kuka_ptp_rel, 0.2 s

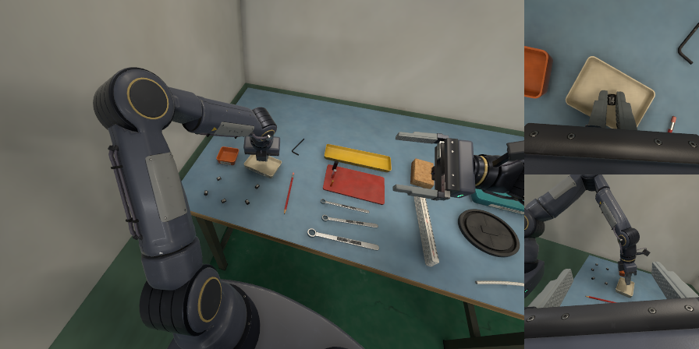R joints 19 32 16 86 54 90 42, 468 -94 279, -18 98 -7, 91 20 38, 110. L joints 16 32 19 99 122 -43 58, 549 272 49, 33 12 -94, 36 -93 0, 11. Torso joints 428. Camera 42 33 637, 57 27 -77, 43 -90 0

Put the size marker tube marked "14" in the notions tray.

L: PTP_REL {A1 -0.26, A2 1.52, A3 -1.19, A4 0.57, A5 -1.91, A6 1.83, A7 1.91}
L: GRIP(0.0)
